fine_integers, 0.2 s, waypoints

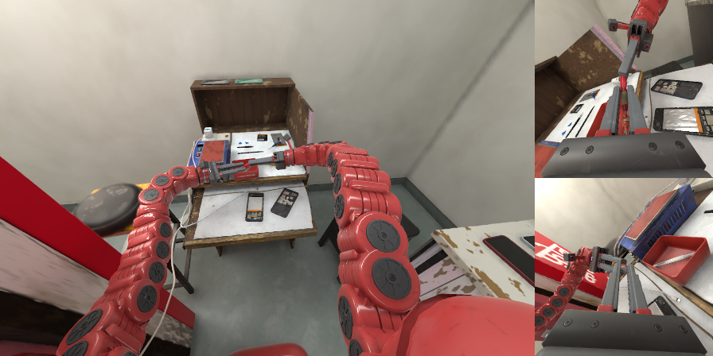R 754 -13 184, 21 94 -25, 57 -33 -75, 12. L 749 33 170, 35 -93 -13, -87 -27 -41, 12. Camera 168 -9 635, 73 -8 -68, -11 -99 0
75402,-1350,18427,-18221,-4284,-6338,1196,74873,3318,17022,13954,-14957,16585,1226

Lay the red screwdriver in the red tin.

75363,-1327,18469,-18183,-4305,-6319,727,74899,3267,17003,13961,-14950,16579,3226
